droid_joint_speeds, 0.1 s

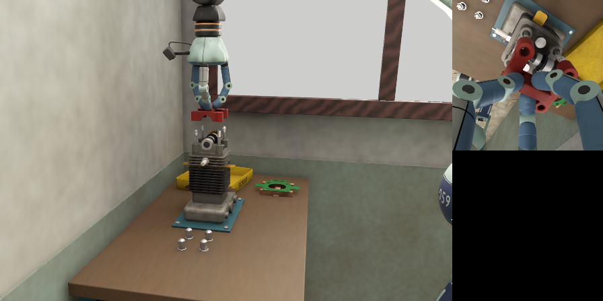R joints 15 40 68 1 66 85, 586 -161 281, -1 -1 -100, -17 -98 1, 11, tips 0 -13 146, 12 6 146, -13 7 146. Torso joints 299. Base. Camera 520 792 411, 2 -97 -25, -100 -3 1

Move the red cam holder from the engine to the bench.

[-0.10, -0.17, 0.31, -0.01, -0.15, 0.11, 1.00, 0.000, 0.000, 0.000, 0.000, 0.000, 0.000, 0.000, 0.000, 0.000, 0.000, 0.000, 0.000, 0.00]
